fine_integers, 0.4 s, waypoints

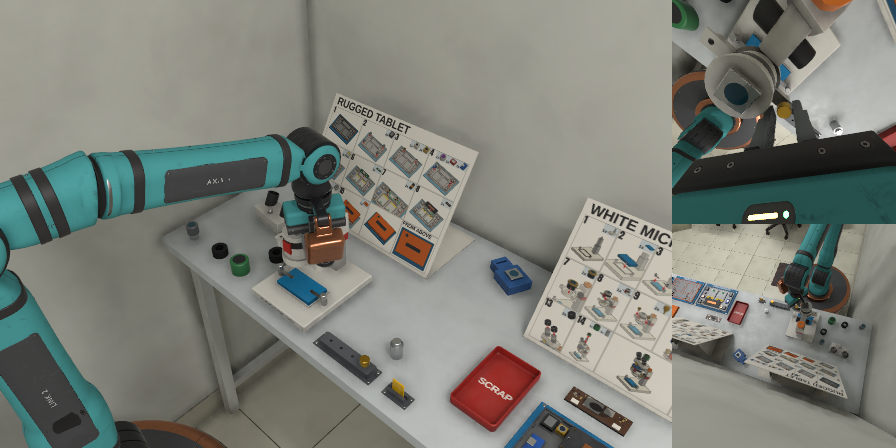R 551 -21 157, 0 0 -100, 89 -45 0, 25. Base. Camera 28 -745 934, 49 61 -62, 77 -64 -3
55148,-2074,15746,-26764,-16400,-65,2459,0,0,0

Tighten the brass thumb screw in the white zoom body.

55209,-2034,15783,-22454,-21930,-10,2459,5,5,0
